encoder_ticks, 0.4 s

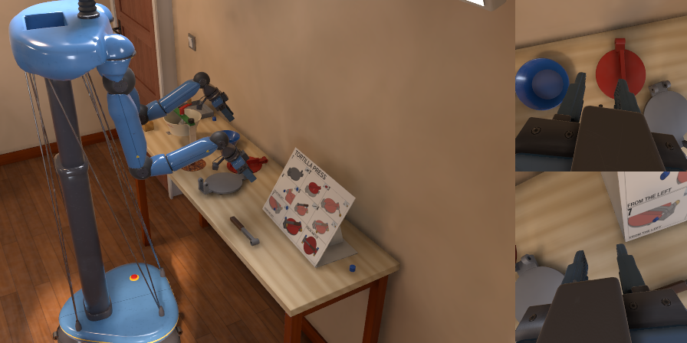R joints 5 1 109 0 -74 0, 562 -261 146, 57 -5 -82, -9 -100 0, 42. L joints -4 15 106 7 -87 -9, 624 154 226, 55 -15 -82, -26 -97 1, 42. Torso joints 816. Base. Camera -184 -2148 1375, 33 79 -51, 93 -38 1
2109,2059,3283,2049,1202,2045,42,2006,2218,3251,2124,1062,1943,42,816,0,0,2048

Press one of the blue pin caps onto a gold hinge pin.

2111,2058,3284,2050,1202,2044,42,2004,2218,3253,2123,1061,1944,42,816,3,116,2082
